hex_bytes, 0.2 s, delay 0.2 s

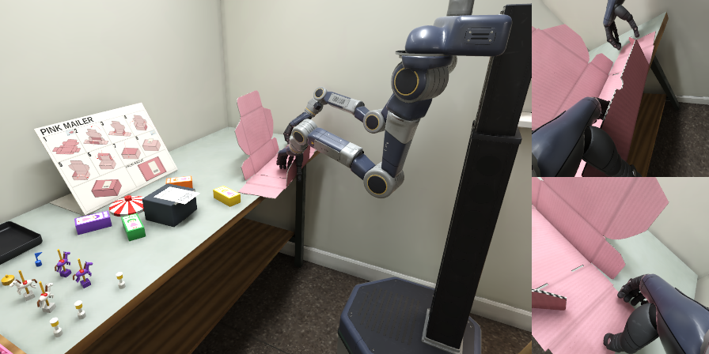R 138 508 1556, -1 99 -14, -100 1 9, 63, tips 15 8 125, 21 86 126, 4 86 125, -12 87 122, -28 89 109. L 97 531 1241, -3 100 6, 32 6 -95, 96, tips 15 12 123, 21 -106 124, 4 -106 125, -12 -107 122, -28 -103 103. Base. Camera 1324, -1 41 91, 100 2 0

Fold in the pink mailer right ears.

8178357F98197B58D23058007DE8008008188018008108008008108018008127F4800800800800800800000800800800800800800800800800800800800800800800800800800
